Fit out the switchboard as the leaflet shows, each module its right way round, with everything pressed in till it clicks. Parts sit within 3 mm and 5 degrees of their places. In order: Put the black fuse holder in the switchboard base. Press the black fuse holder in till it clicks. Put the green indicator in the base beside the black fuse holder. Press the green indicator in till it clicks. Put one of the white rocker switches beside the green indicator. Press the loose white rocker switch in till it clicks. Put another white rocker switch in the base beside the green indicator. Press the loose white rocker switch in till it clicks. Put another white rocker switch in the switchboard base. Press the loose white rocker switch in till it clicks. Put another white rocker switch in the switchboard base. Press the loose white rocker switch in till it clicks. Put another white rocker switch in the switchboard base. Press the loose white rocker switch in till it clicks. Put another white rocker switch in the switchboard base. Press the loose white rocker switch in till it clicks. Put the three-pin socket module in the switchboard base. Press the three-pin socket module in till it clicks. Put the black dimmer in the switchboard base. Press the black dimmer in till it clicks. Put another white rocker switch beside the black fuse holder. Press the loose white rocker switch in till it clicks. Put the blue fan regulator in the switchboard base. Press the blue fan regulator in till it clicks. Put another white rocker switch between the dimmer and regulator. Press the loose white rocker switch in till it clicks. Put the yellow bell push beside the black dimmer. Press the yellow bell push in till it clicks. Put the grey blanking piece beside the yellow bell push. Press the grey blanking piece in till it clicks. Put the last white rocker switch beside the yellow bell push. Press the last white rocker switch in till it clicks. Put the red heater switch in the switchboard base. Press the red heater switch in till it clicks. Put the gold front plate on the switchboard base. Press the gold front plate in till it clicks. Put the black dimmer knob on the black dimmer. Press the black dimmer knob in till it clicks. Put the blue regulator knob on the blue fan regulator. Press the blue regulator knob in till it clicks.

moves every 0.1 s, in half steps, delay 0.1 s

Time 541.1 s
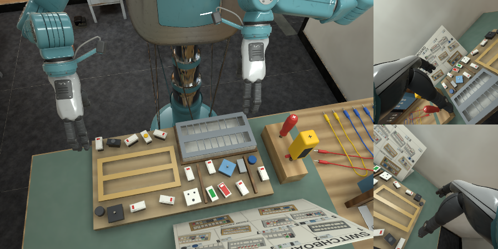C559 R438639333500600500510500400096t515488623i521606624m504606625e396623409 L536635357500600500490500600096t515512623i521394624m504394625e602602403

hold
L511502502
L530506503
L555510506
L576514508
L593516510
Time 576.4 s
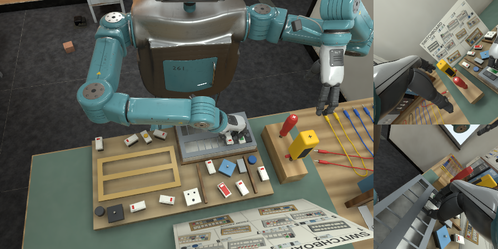C559 R534691354500600500597500523016t516531624i521562625m505563625e440646356 L586644362500600500490500600096t515512623i521394624m504394625e631643414

R500514500
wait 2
Rt501509497i500494498m500497499
Rt501500500i500499500m500499500
Rt500499500i500501500m500501500
Rt500499500i500502500m500502500
Rt500499500i500503500m500503500
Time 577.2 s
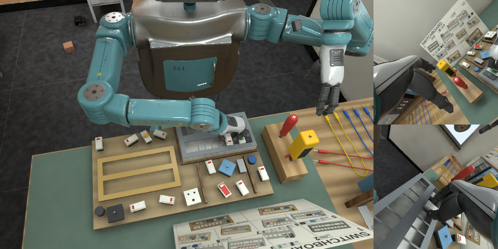C559 R534692354500600500597500523019t516529625i521563626m505563625e440647356 L586644362500600500490500600096t515512623i521394624m504394625e631643414

Rt500498500i500503500m500503500
Rt500497500i500503500m500503500
hold
hold
hold
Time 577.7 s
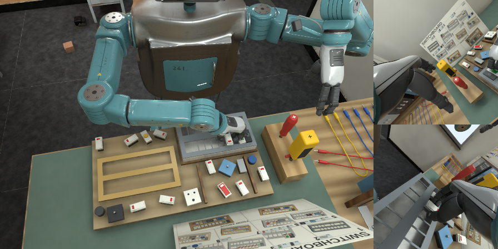C559 R534693354500600500597500523026t516526625i521567625m505567625e440647356 L586644362500600500490500600096t515512623i521394624m504394625e631643414

R498488501
R497464502t499500500
R497456502500510500500
R496470501500526500500e485462504
R496488501500548500500
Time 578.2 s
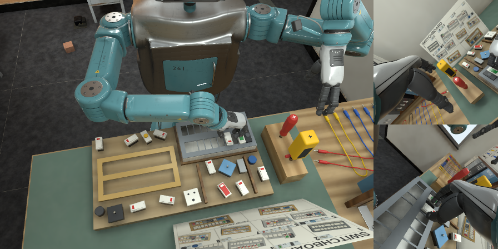C559 R533686354500600500598500518027t515525625i521568625m505567625e440644356 L586644362500600500490500600096t515512623i521394624m504394625e631643414

R494496502500568500500
R494500505500582500500
R496502508500588500500e509470506
R497502510500592500500e526502498
R501500512502598499500e552502499
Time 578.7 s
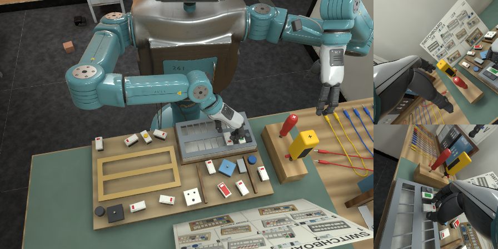C559 R532686356499600500589501454027t515525625i521568625m505567625e437632358 L586644362500600500490500600096t515512623i521394624m504394625e631643414

R504498512500604497500
R507500512499598498500
R507504512498584501500
R506508508500554503500
R502508503
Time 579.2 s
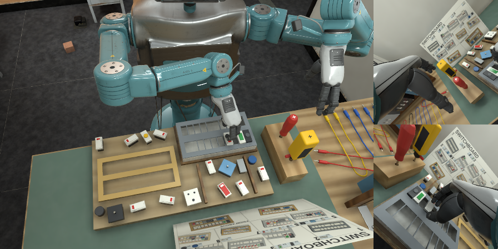C559 R533686358500600500528500404027t515525625i521568625m505567625e454631359 L586644362500600500490500600096t515512623i521394624m504394625e631643414

R498512501
R498518501500500500500
R500528500e502534493
R500534500e501540492
R498530501m499501501
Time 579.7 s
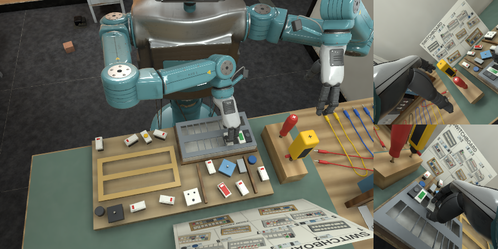C559 R533690358501600499523499403026t515525625i521567625m505566624e458633359 L586644362500600500490500600096t515512623i521394624m504394625e631643414

hold
Rm499503501
R500518503i500504502
Rm500504502
R500510503m500504502
R497490502504498502500i501505502m500504502
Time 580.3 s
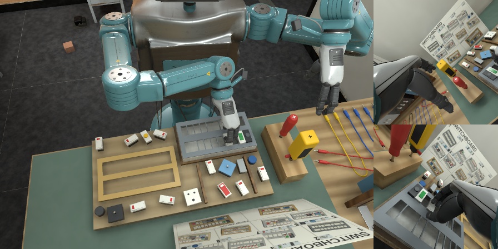C559 R533691358501600498523498403025t515525625i521565625m504566625e458636359 L586644362500600500490500600096t515512623i521394624m504394625e631643414

R484472499504486502500t500497500i501509501m500508501
R455462496503462500500t500491500i500512500m500511500
R426470495501440502500t500487500i500512499m500512499
R410486493501426502500i500508499m500508499
R405496494501422502500i500503499e337524513
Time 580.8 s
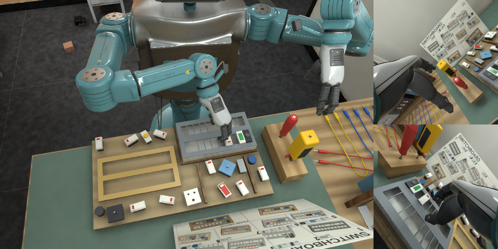C559 R522685358500600500552500414048t515516625i521580626m504580626e443634357 L586644362500600500490500600096t515512623i521394624m504394625e631643414

R404502495502420499500e338528531
R404502495502420499500
R405500494500420500500
R405500494501420502500
R404502492503420500500
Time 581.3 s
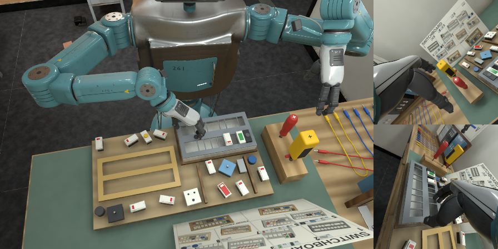C559 R497685357500600499595500469054t515512625i521581625m504582625e405641366 L586644362500600500490500600096t515512623i521394624m504394625e631643414

R404502492503420500500
R405502494501420502500
R405500494501420502500
R405500494503420500500
R405500494503418500500
